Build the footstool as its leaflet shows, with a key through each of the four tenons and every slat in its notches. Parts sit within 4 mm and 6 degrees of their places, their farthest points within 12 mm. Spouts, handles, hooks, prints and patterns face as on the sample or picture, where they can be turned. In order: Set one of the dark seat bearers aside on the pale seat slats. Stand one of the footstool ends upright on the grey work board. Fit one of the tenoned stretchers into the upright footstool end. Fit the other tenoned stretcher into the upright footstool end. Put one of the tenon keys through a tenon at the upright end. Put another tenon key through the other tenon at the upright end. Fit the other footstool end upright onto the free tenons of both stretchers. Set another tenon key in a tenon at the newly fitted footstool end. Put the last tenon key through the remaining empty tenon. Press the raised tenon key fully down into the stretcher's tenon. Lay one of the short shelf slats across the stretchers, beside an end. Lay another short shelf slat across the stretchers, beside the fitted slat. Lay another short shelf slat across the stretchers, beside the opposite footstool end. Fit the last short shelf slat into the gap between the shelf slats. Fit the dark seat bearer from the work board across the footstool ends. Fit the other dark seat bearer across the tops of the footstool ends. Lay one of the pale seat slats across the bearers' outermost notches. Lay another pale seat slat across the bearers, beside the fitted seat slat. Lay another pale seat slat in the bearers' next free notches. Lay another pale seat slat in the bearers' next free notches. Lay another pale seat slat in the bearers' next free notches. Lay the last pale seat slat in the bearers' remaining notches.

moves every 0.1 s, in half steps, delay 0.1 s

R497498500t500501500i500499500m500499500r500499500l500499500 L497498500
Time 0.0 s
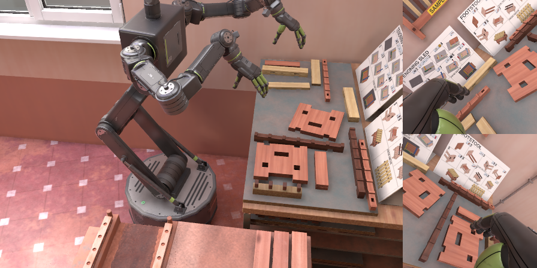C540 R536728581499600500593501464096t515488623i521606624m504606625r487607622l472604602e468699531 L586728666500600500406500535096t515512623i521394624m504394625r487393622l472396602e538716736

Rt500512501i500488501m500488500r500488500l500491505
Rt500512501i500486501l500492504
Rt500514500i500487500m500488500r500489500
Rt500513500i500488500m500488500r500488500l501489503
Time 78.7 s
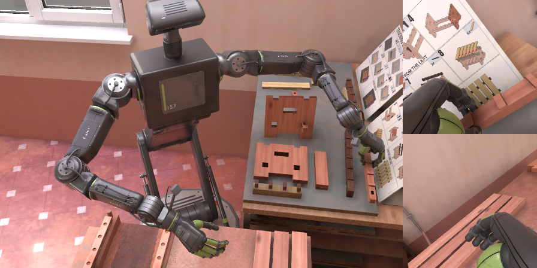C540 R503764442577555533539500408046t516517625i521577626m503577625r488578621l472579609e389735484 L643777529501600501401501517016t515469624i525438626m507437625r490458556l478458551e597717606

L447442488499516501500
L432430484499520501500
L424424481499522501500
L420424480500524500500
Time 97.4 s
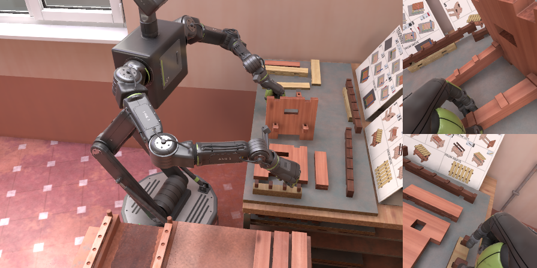C540 R564773507505596528598500482015t515526624i515568625m506543574r490540566l478539560e462722493 L569782623498598481400500508016t518469625i524439626m508438625r490457556l478458551e522742708

hold
hold
R499496501
Lt501461481
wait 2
R496504501
R496512501
R492522500
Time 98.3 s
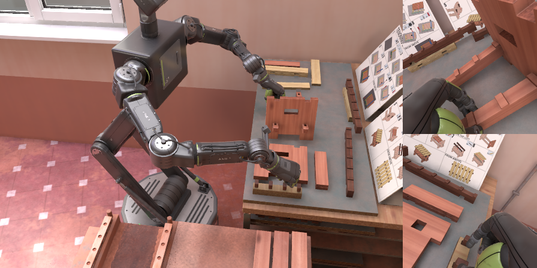C540 R564774507505596528598500482015t515526624i515568625m506543574r490540566l478539560e462722493 L569782623498598481400500508016t517469625i524439626m508438625r490457556l478458551e522742708

R492526500499498499500
R494524500
R496520501500500500500
R496514501 Lt500461481i497521491
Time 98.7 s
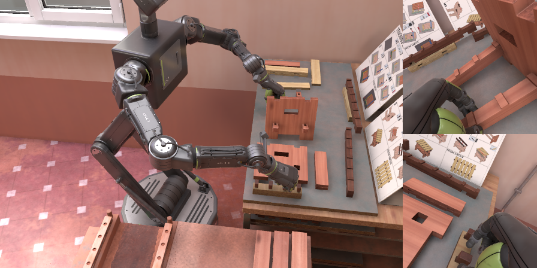C540 R563780507506596528598499482015t515526624i515568625m506543574r490540566l478539560e461725493 L569782623498598481400500508016t517469625i524439626m508438625r490457556l478458551e522742708

R497508500
hold
R499498501
hold
hold
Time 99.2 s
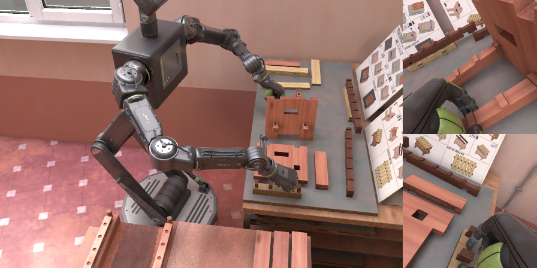C540 R563781507505596528598500482015t515526624i515568625m506543574r490540566l478539560e461726493 L570782623498598481400499508016t517469625i525439626m508438625r490457556l478458551e522742708

Rt500505500i500495500
hold
Rt500505500i500495500
Rt500504500i500495500
Rt500504500i501495500
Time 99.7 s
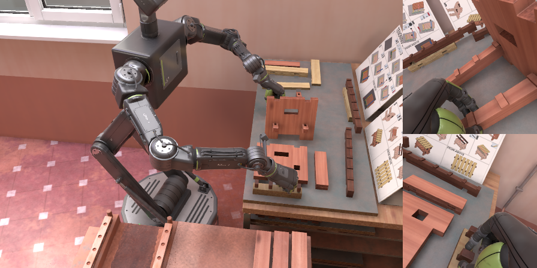C540 R563781507505596528598500482007t515531624i515562626m506543574r490540566l478539560e461726493 L570782623498598481400499508016t517469625i525439626m508438625r490457556l478458551e522742708

Rt500504500i501494500
Rt500504500i501494500
Rt500503499i500496499
Rt501507498i501493497m500500497r500500497l501500498
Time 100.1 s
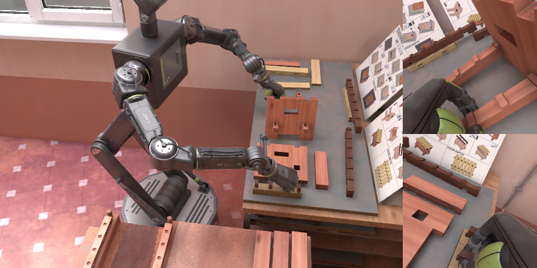C540 R563781507505596528598500482003t515533625i516558627m506543574r490540566l478539560e461726493 L570782623498598481400499508016t517469625i525439626m508438625r490457556l478458551e522742708

Rt501507497
Rt501510497i502491497m500500497r500500497l501500497
R497492500m500500497r500500497
R497484500t500508498m500500497r500500497l500500498
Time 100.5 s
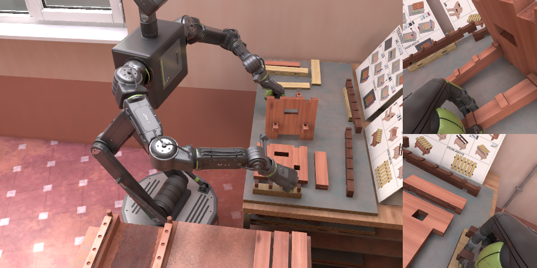C540 R563781507505596528598500482001t515534624i516558626m506544571r490540563l479539557e461726493 L570782623498598481400499508016t517469625i525439626m508438625r490457556l478458551e522742708

R497474500m500500497r500500497l500500498
R499464501
R497452500t501509498m500500497r500501498l501501498
R498448507e502470493
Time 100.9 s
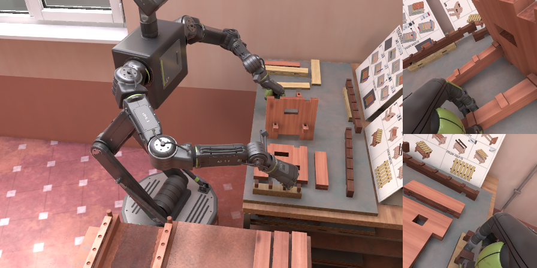C540 R563775507506596528598500482002t515534624i517557626m506544568r490540560l479540554e461724493 L570782623498598481400499508016t517469625i525439626m508438625r490457556l478458551e522742708

R498450521499500501500e504472496
R498452541497500500500m500501498r500501498l500501499
R497458564496498501500
R497466583496498501500
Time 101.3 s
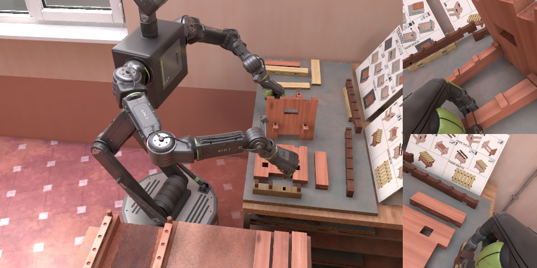C540 R563765514505596526598499482002t515534625i517558626m506544565r490541558l479541553e461719491 L570782623498598481400499508016t517469625i525439626m508438625r490457556l478458551e522742708

R498470596494498500500
R498474602493498501500 Lt499461481i495520491
R498478605493498501500e542488524
R496482603494498503500t502509498i500492498r499501500e546486528
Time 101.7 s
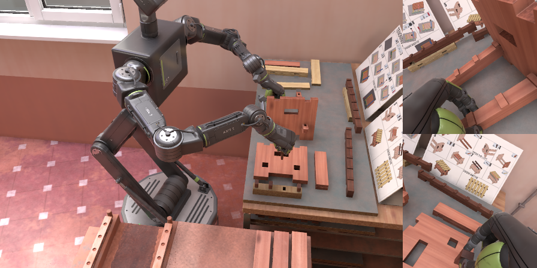C540 R563759534504597522599500484002t515534625i517558626m506545564r490542557l479541552e466716494 L569782623498598481400499508016t517469625i524439625m508438625r490457556l478458551e522742708

R496484603496498501500e549492534
R496488603494498500500e551494539
R498492605493498501500e557492548
R498496605493498501500
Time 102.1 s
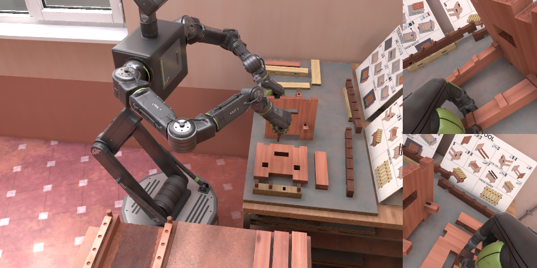C540 R563757557503598517599500485002t515535625i516558626m506545564r490542558l479541552e476714501 L570782623498598481400499508016t516469625i524438625m508438625r490457556l478458551e522742708

R496500603494498500500
R496502598494498500500
R495504588494498500500
R497504569
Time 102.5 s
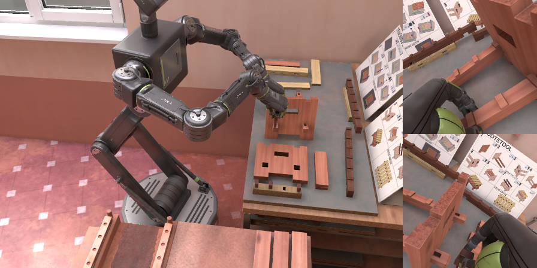C540 R563758579502599513599500487002t515535625i516558626m506545564r490542558l479541552e488714513 L570782623498598481400499508016t516469625i524438625m508438625r490457556l478458551e522742708

R496502545497500500500e525494537
R497500523
R497498508
hold
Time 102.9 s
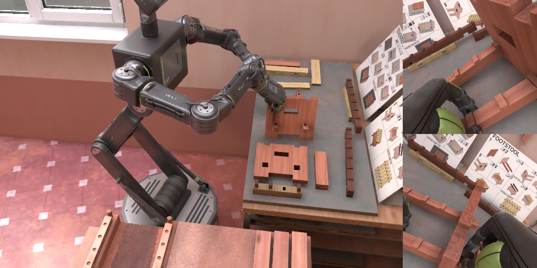C540 R563758588502599511599500487002t515535625i516558626m506545564r490542558l479541552e494713521 L570782623498598481400500508016t516469625i524439625m508438625r490457556l478458551e522742707

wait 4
R497498497
hold
hold
Rt501507498i502490497
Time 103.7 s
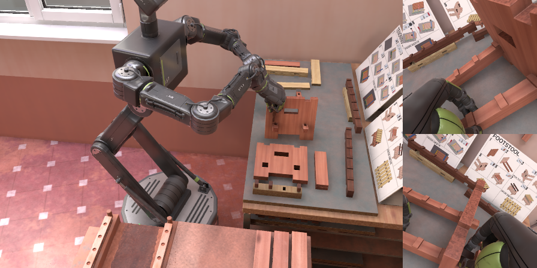C540 R562759588502599511599500487002t515535625i516558626m506545564r490542558l479541552e494713521 L570782623498598481400500508016t516469625i524439625m508438625r490457556l478458551e522742707

hold
hold
R499498499
R501500499499498499500
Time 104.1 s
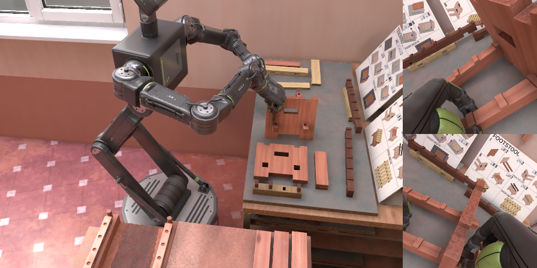C540 R563759588502599511599500487002t515534625i516558626m506545564r490542558l479541552e494713521 L570782623498598481400500508016t516469625i524439625m508438625r490457556l478458551e522742707

R504504499
R506506500499496499500
R506508500
R503508497499498499500 Lt499461481i497519492m497517492
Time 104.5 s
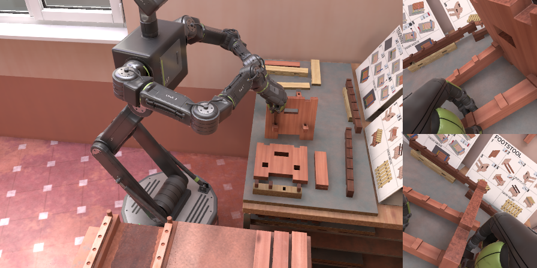C540 R564760588502599510599499489002t515534625i516558626m506545564r490542558l479541552e494714522 L570782623498598481400500508016t516469625i524439625m508438625r490457556l478458551e522742707

R500508497
R497508497
R496506498
R496504498
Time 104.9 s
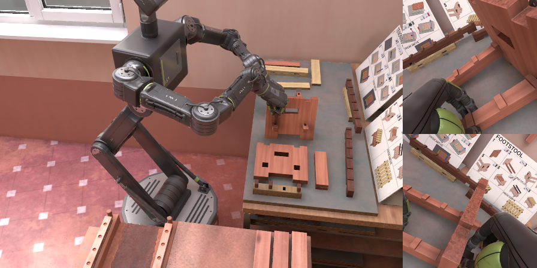C540 R565762587503600509599498489002t516534625i516558626m506545564r490542558l479541552e494715522 L569782623498598481400500508016t514469624i524438625m504438625r490457556l478458551e522742707

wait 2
Rt502520493i503480492m500500502r500500501
Rt504535482i507466480l500499501
Rt507547470i510455467m500500501r500501500l500499500
Rm500500498r500501499l500500499
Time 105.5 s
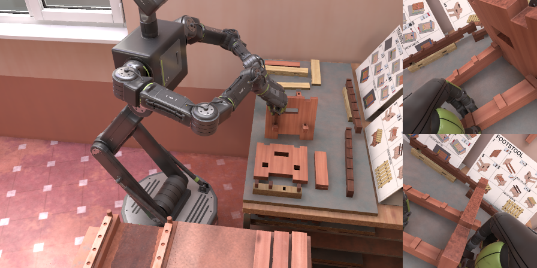C540 R565762587503600509599498489000t516535624i516557626m506545566r490542558l478541553e494715522 L569782623498598481400500508016t514469624i524438625m504438625r490457556l478458551e522742707

R497502500499500501500i511455467r500501498
R499500501497502500500t506542473i511452465m500500498l500501499
R497500503496502501500t506539475i512450464
R497500503t506537477i512448463r500500499
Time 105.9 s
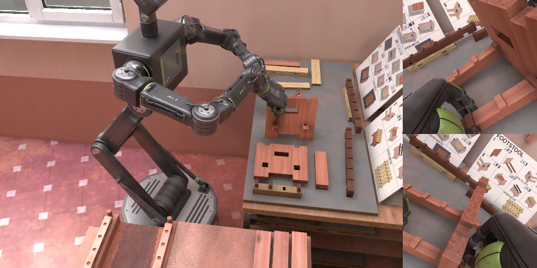C540 R565763587503600508599498489000t516541622i515562626m507545564r490543557l478541552e494715522 L570782623498598481400500508016t514469624i524438625m504438625r490457556l478458551e522742707

R497504503497500500500
R497508500
R497512500
R496518498
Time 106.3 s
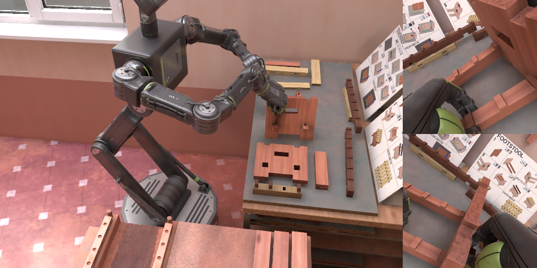C540 R565763588503600506599498489000t516542622i515562626m507545563r490543556l478542551e495715524 L570782623498598481400500508016t514469624i524438625m504438625r490457556l478458551e522742708

R494522497
R496526496t506535478i513446462l501500499
R494532494t505532480
R493534493t504528483i514442461
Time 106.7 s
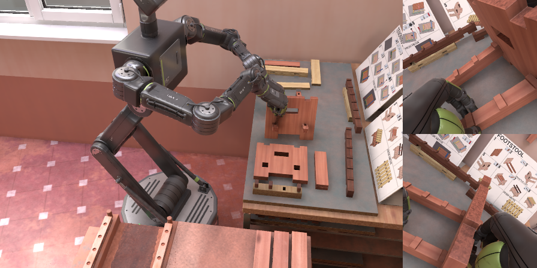C540 R565765588504600507599497489000t517547620i515567626m507545563r490543556l478542551e495716524 L569782623498598481400500508016t514469624i524438625m504438625r490457556l478458551e522742707

R493536493t505529480i513442465
R496538493
R500530492t504532477i512445468
R497530491t504531479i512447468
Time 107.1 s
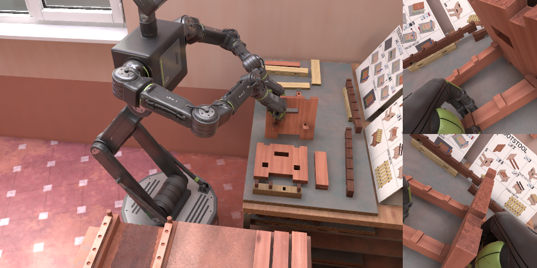C540 R565769587503600507599498489000t518548619i515565625m507545563r490543556l478542551e494719524 L569782623498598481400500508016t514469624i524438625m504438625r490457556l478458551e522742707

R497538489
R497542489498502504500e497512500
R497546489
R499548490
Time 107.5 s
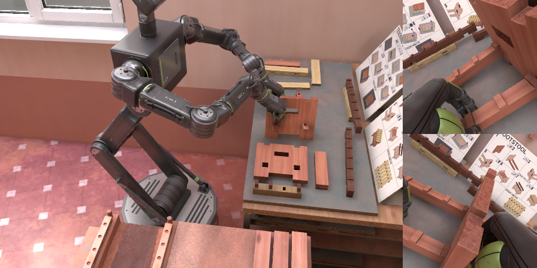C540 R565769587504600507599497489000t518549619i515565625m507545563r490543556l478542551e494719523 L569782623499598481400500508016t514468624i524438625m504438625r490457556l478458551e522742707

hold
Li497521491m501518491
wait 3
R499544493t501517491i505470489
R499538493498502504500t501500500i500499500
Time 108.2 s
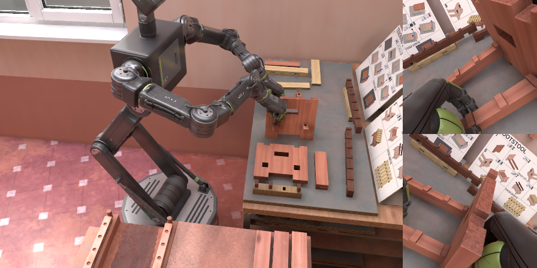C540 R565770586504600507599497489000t518548620i515564625m507545563r490543556l478542551e494719523 L569782623499598481400500508015t515469624i525438625m506438625r490457556l478458551e522742707

R497530494t500499500i499503500
R494518497500500503500t500498500i499505500m500501501
R493504498501500501500t499488501i500508500m500500502r500499502l500499501
R493490498t497482503i500508500m500499508r500497503l500498505
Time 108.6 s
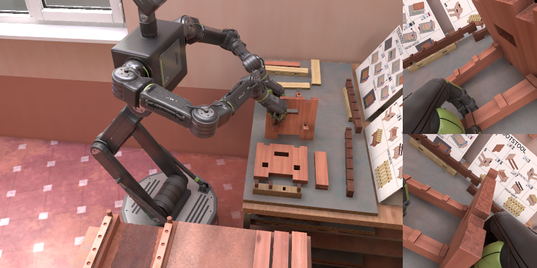C540 R565770586504600506599497489000t519543621i515567625m507545562r490543556l478542551e494719523 L569782623498598481400500508015t515469625i525438625m506438625r490457556l478458551e522742707

R494474497t497483503i500502500m500499507r500498506l500499504
R496460496501500499500t498491502i500497500m500499510r500499504l500499503
R496454493m500499506l501499504
R495456489m500500502r500500502l501499504e499472490
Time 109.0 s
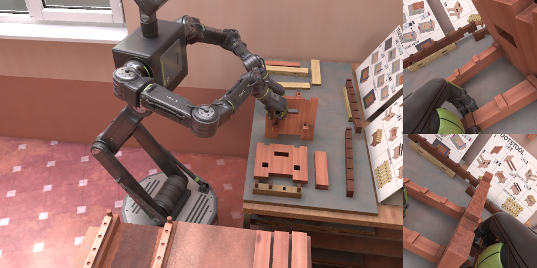C540 R565765585504600506599497489018t516525624i515572626m507544571r490540561l478540555e493717522 L570782623498598481400499508015t514469624i525439625m506438625r490457556l478458551e522742707

R496466490m500500501r500500502
R496478493r500500502
R496488496r500500502l500500501
R497494497r500500502
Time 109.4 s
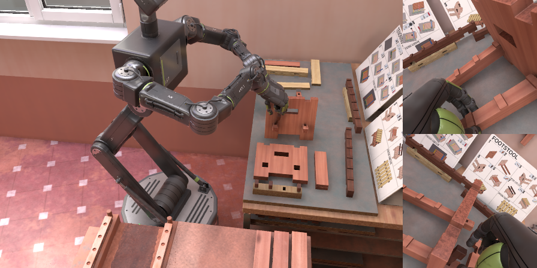C540 R564759584504600507599497489017t515524624i515570626m507543574r490540564l479539559e493712520 L570782623498598481400500508015t514469624i525439625m506438625r490457556l478458551e522742708

hold
Rr500500501
hold
R494498503499500496500
R490500504500500492500
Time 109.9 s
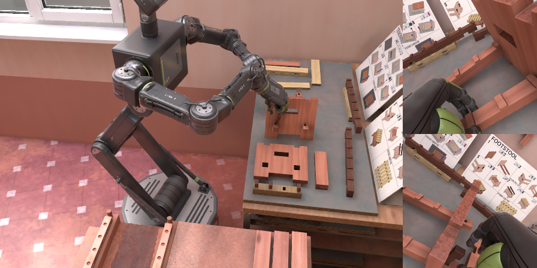C540 R564758583504600507599497489017t515524624i515570626m507543574r490540566l478539559e493712520 L570782623498598481400499508015t514469624i525439625m506438625r490457556l478458551e522742707

R487504507500500486500 Lt502462481m500517492
R486506508502502482500
R486506508502502482500
R486506505502502487500
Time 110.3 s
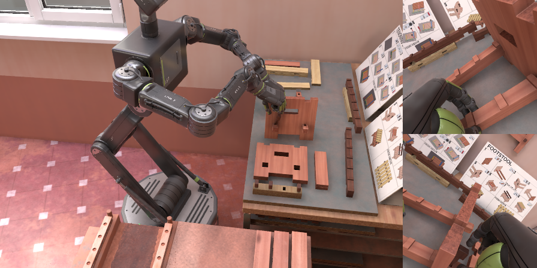C540 R563759585513599507599487489017t515524624i515570626m507543574r490540566l478539559e492715518 L570782623498598481400499508015t515469624i525439625m508438625r490457556l478458551e522742707

R490510504502500493500
R494510503500500497500
R494512500
R494514500
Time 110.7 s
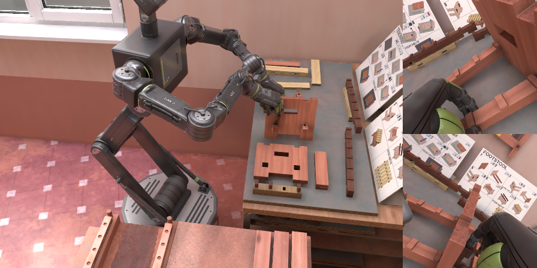C540 R562761586520598507597481488017t515524624i515570626m507543574r490540566l478539559e491718518 L570782623498598481400499508015t515469624i525439625m508438625r490457556l478458551e522742707

R493520501500500500500
R493526501 Lt503461481m497516492
R490530501i500495499
R490536501e500510503
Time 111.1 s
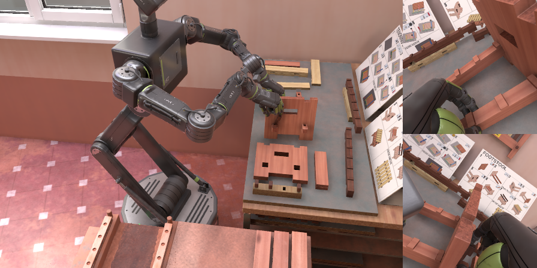C540 R561763587522597507597479488020t515524624i515575626m507543575r490540566l478539559e490719518 L569782623498598481400500508015t515469624i525438625m507438625r490457556l478458551e522742707

R489538500i501489499 Lm499517492
R487542501i501487499
R487544498i502485499
R487544498i502482499
